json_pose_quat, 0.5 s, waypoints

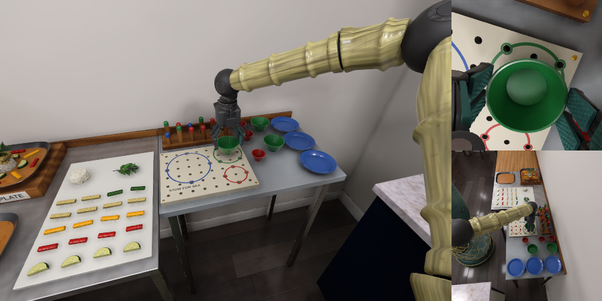R 789 -60 59, 0 0 -100, 18 -98 0, 85. Base. Head -4 39. Camera 136 -6 546, 77 -5 -63, -7 -100 0
{"arm": {"position": [0.789, -0.060, 0.059], "rotation": [0.002, 0.996, 0.089, -0.002], "gripper": 0.085}, "base": [0.000, 0.000, 0.000], "head": [-0.070, 0.681]}

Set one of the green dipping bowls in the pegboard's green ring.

{"arm": {"position": [0.787, -0.060, 0.051], "gripper": 0.079}}
